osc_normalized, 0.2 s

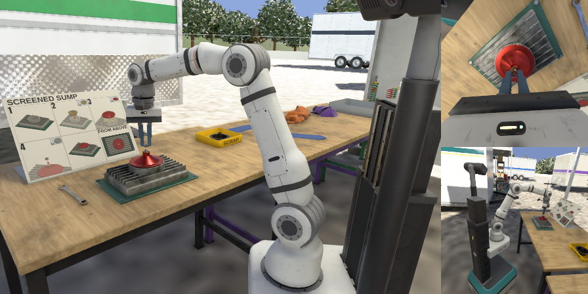R 532 -265 141, 0 0 -100, 96 27 0, 12. Base. Camera 213 685 461, 7 -94 -32, -100 -8 3

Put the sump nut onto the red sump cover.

[-0.001, -0.001, -0.018, 0.000, 0.000, 0.000, 1.00, 0.000, 0.000, 0.000]
